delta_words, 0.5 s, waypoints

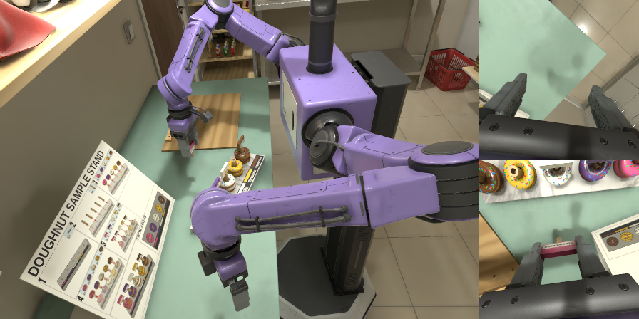R -216 612 789, 0 100 1, -27 1 -96, 49. L -78 610 334, 0 100 0, 42 0 -91, 94. Base. Camera 780, -6 65 76, 100 10 0

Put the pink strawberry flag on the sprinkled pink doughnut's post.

R right 45 down 1 near 159 cw 4 close 7 L right 0 tipaway 0 B500500500
